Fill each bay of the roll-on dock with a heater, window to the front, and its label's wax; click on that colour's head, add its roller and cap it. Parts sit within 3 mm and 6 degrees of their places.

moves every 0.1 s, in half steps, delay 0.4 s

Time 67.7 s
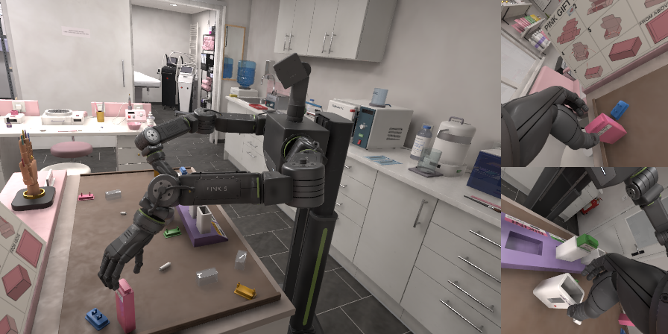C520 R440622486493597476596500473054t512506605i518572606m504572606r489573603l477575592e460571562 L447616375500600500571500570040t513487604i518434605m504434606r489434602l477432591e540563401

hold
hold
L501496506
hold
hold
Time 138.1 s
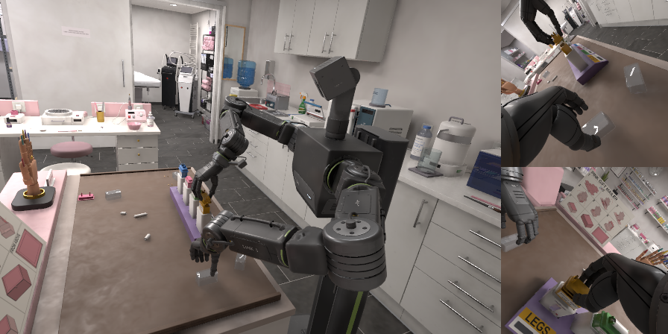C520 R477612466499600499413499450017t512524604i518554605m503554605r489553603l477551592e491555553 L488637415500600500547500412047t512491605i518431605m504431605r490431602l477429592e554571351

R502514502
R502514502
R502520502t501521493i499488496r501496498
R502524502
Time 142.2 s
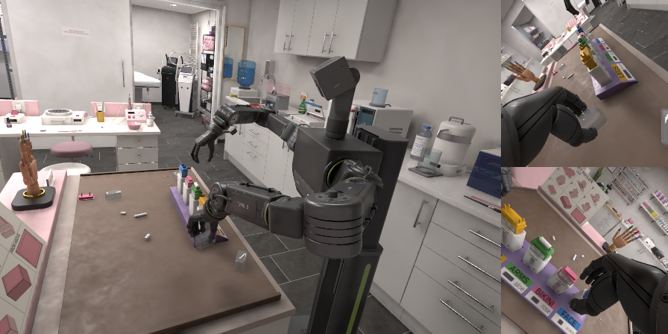C520 R465601525500600499413499450035t513515604i518563605m503563605r490564603l477566591e530567597 L483622431501600499571499430024t514479604i518442605m503442605r489443602l477445592e544561357

L476450583502452500500
L478474583500452500500
L478490583500452502500
L478496583500452502500t498484496m501504499r501504499e445470613
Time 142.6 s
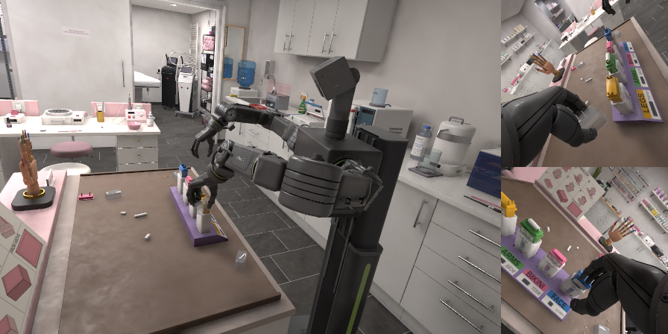C520 R463601537501600500413500450035t513515604i518563605m503563605r490564603l477566591e536570600 L479604445500600500588499452024t513479604i518442605m503442605r489443602l477445592e534548368

L476498583502452502500e457460624
L476500583502452500500e466460630
L476500583502452502500e474466633
L478506583500452502500t500482495i500509498e478482634
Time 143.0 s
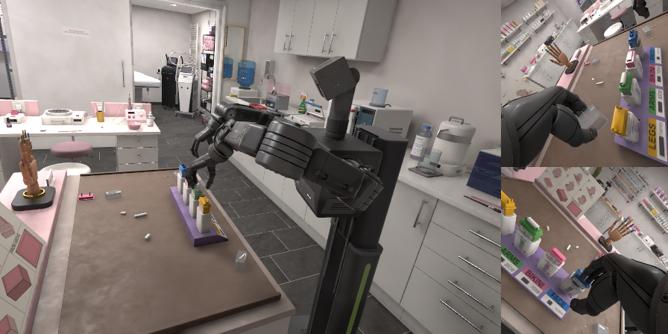C520 R463601537501600500413500450035t513515604i518563605m503563605r490564603l477566591e536570600 L474598460501600500598499478024t513479604i518442605m503442605r489443602l477445592e524540384

L479520581500454502500e473510629
L480534577500456502500e466542613
L483536562502464500500
L489528543502474500500
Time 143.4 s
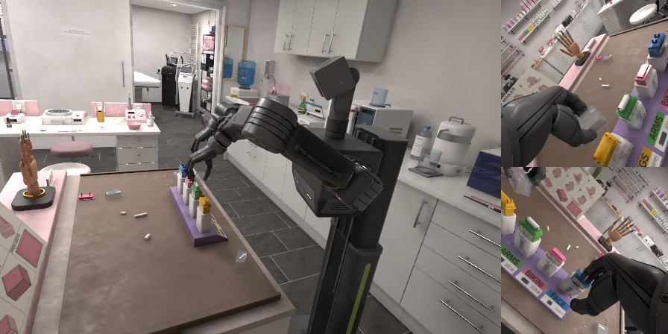C520 R463601537501600500413500450035t513515604i518563605m503563605r490564603l477566591e536570600 L469598476501600500600499510024t511480604i518443605m504442605r490443602l477445592e516533411

L495516522
L502506509500494502500
hold
Lt501482495
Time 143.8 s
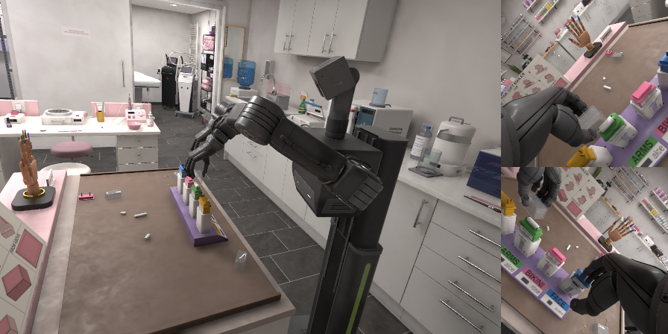C520 R463601538501600500413500450035t513515604i518563605m503563605r490564603l477566591e536570600 L466603488501600500594499533024t512480604i518443605m504442605r490443602l477445592e512539427

hold
hold
R502498498
L503498496
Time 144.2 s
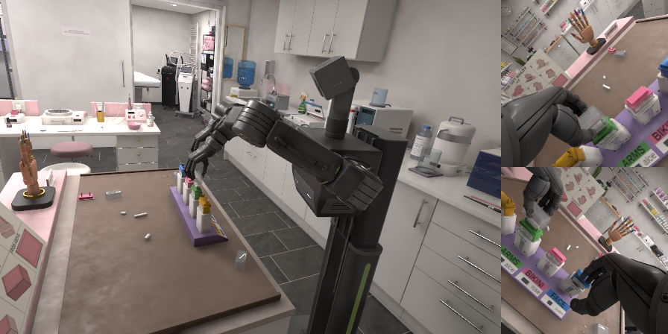C520 R463601537500600500413500450035t513515604i518563605m503563605r490564603l477566591e536570600 L465604490500600500593500537024t512480604i518443605m504442605r490443602l477445592e511540429

R503496495 L501498494
hold
L501500494
Lt502482495m499504499
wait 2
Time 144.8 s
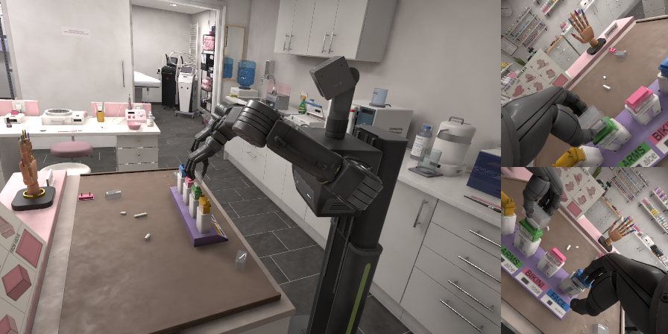C520 R463601537501600500413500450035t513515604i518563605m503563605r490564603l477566591e536570600 L465604490500600500593500537024t512480604i518443605m504442605r490443602l477445592e511540429

hold
L505502497500496500500
L505506497500494500500
L504510499
